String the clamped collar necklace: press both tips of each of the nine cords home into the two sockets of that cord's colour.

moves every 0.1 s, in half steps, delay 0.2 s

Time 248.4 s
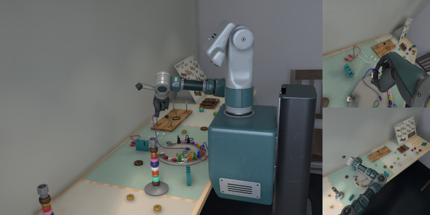C518 R488634611491600500500500600000t519536606i519557608m507545562r490543556l478542550e576594580

R523580467501528503500
R524576465501528503500e499506502
R527574465500526504500e500504500
R530564467500524504500
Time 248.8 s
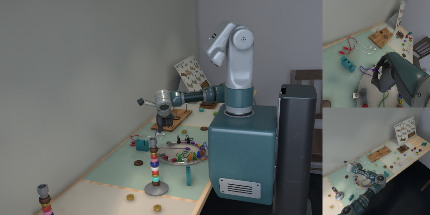C518 R492651605488599503520500598000t519536606i519557608m507545562r490543556l478542550e576596580

R536560470501522503500
R539550472501518503500
R540540474499514502500
R538530478500512500500
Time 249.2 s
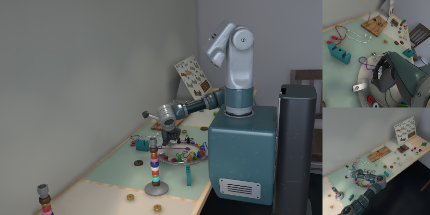C518 R499664599486599506536500593000t519536606i519557608m507545562r490543556l478542550e577598580

R535522483500510500500
R527516488500506500500
R519510490500504500500
R510504494
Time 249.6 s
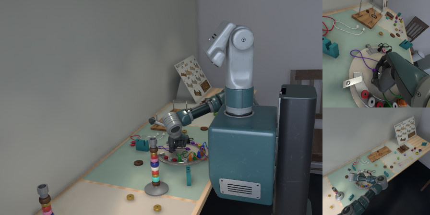C518 R506671595486599507543500590000t519536606i519557608m507545562r490543556l478542550e580597579

R506500497
hold
hold
hold
